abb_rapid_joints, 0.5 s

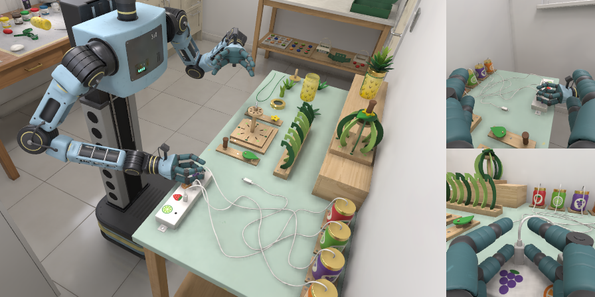R joints -34 33 -10 122 -137 -13 -115, 443 -191 68, 94 34 3, 34 -94 6, 15, tips 18 -16 131, 19 15 131, -19 11 131, -19 -15 131. L joints 2 27 8 138 -87 65 -126, 407 95 299, 38 -92 -7, -92 -38 -6, 112, tips 19 66 131, 19 -66 131, -19 -66 131, -19 66 131. Torso joints 680. Base. Camera 783 -818 794, -29 69 -66, 89 44 7
T_ROB_R: MoveAbsJ [-34.1,32.9,-10.3,121.7,-137.3,-12.6,-115.5], vmax, fine, tool0;
T_ROB_R: g_MoveTo 15.3;
T_ROB_R: Set_thumb [18.3,-16.1,131.2];
T_ROB_R: Set_index [18.6,15.4,130.8];
T_ROB_R: Set_middle [-18.6,11.3,130.9];
T_ROB_R: Set_ring [-18.6,-15.1,131.1];
T_ROB_L: MoveAbsJ [2.3,27.4,8.0,138.0,-87.1,64.6,-126.2], vmax, fine, tool0;
T_ROB_L: g_MoveTo 111.7;
T_ROB_L: Set_thumb [18.6,66.1,131.0];
T_ROB_L: Set_index [18.6,-66.2,131.0];
T_ROB_L: Set_middle [-18.6,-66.2,131.0];
T_ROB_L: Set_ring [-18.6,66.2,131.0];
Set_torso [680.5];
Set_base [0.0,0.0,0.0];

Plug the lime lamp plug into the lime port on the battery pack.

T_ROB_R: MoveAbsJ [-43.6,26.3,1.3,135.8,-134.6,5.4,-116.2], vmax, fine, tool0;
T_ROB_R: g_MoveTo 23.5;
T_ROB_R: Set_thumb [18.3,-20.6,131.1];
T_ROB_R: Set_index [18.6,20.0,130.8];
T_ROB_R: Set_middle [-18.6,19.1,130.8];
T_ROB_R: Set_ring [-18.6,-18.9,130.9];
T_ROB_L: MoveAbsJ [2.3,27.4,8.0,137.9,-87.0,64.6,-126.3], vmax, fine, tool0;
